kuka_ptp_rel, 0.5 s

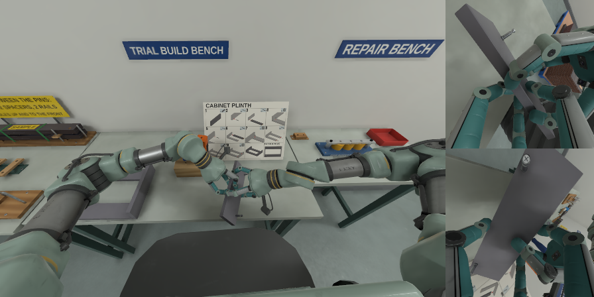R joints 83 54 -114 133 -148 26 -154, 395 -67 121, 26 74 -62, 20 58 79, 75, tips 0 -59 146, 33 21 146, -32 21 146. L joints 67 25 -79 106 -109 75 -56, 398 -59 112, -21 -59 -78, -25 -74 62, 15, tips 0 19 145, 11 -8 143, -10 -8 143. Torso joints 444. Base. Camera 107 -7 622, 70 -5 -71, -7 -100 0

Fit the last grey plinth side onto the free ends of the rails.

R: GRIP(78.0)
R: SET_thumb({thumb_x 0.0, thumb_y -20.9, thumb_z 0.7})
R: SET_index({index_x 5.1, index_y 12.5, index_z 1.9})
R: SET_middle({middle_x -4.1, middle_y 12.7, middle_z 1.9})
L: GRIP(0.0)
L: SET_thumb({thumb_x 0.0, thumb_y -3.2, thumb_z -1.0})
L: SET_index({index_x 3.0, index_y 5.0, index_z 1.0})
L: SET_middle({middle_x -3.4, middle_y 5.0, middle_z 0.9})
